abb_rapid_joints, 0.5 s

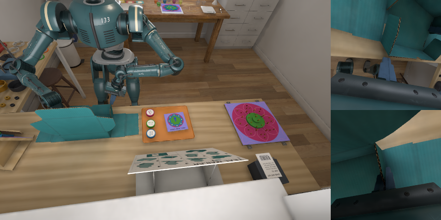R joints 52 35 -66 93 48 -81 48, 522 -172 17, 28 1 -96, 5 -100 0, 2. L joints 57 43 -84 127 50 -66 91, 358 48 62, 24 -40 -89, 5 -91 42, 0. Torso joints 361. Base. Camera 943 296 774, -59 8 -80, 6 100 6
T_ROB_R: MoveAbsJ [51.7,35.4,-65.7,92.6,47.8,-80.5,48.4], vmax, fine, tool0;
T_ROB_R: g_MoveTo 2.4;
T_ROB_L: MoveAbsJ [57.5,42.8,-83.6,126.8,50.3,-66.2,90.5], vmax, fine, tool0;
T_ROB_L: g_MoveTo 0.0;
Set_torso [361.4];
Set_base [0.0,0.0,0.0];

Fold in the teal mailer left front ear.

T_ROB_R: MoveAbsJ [51.0,34.4,-66.5,89.6,48.3,-79.2,46.5], vmax, fine, tool0;
T_ROB_R: g_MoveTo 0.0;
T_ROB_L: MoveAbsJ [60.2,39.2,-81.5,119.1,56.1,-65.8,85.4], vmax, fine, tool0;
Set_torso [360.3];
Set_base [0.0,0.1,0.0];
